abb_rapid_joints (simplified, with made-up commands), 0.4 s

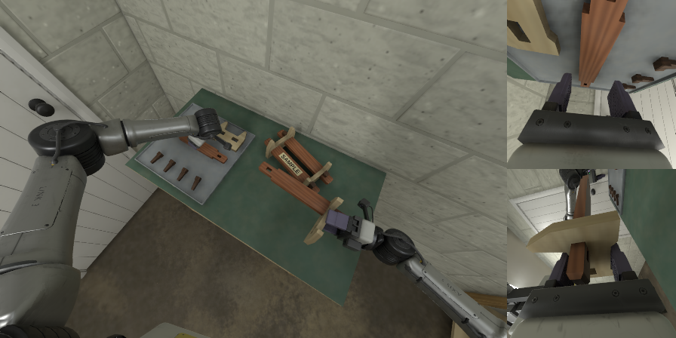R joints 20 62 -54 117 -20 33 -22, 372 -158 158, 16 99 -1, -1 -1 -100, 55. L joints 75 41 -99 86 -126 87 -55, 583 333 80, 15 48 -87, -95 31 0, 60. Torso joints 624. Base. Head 15 64. Camera 220 16 702, 42 11 -90, 25 -97 0
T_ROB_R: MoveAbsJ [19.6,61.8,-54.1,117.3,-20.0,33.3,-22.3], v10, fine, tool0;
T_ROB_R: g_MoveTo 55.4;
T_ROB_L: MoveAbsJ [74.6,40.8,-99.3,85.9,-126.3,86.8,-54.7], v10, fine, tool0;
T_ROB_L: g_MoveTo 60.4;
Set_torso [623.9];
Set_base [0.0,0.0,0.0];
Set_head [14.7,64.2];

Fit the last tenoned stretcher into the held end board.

T_ROB_R: MoveAbsJ [19.5,61.7,-53.9,117.2,-19.8,33.5,-22.5], v10, fine, tool0;
T_ROB_R: g_MoveTo 45.5;
T_ROB_L: MoveAbsJ [74.2,40.7,-99.6,85.1,-126.9,86.2,-54.6], v10, fine, tool0;
Set_base [-0.1,0.0,0.0];
Set_head [14.5,64.1];
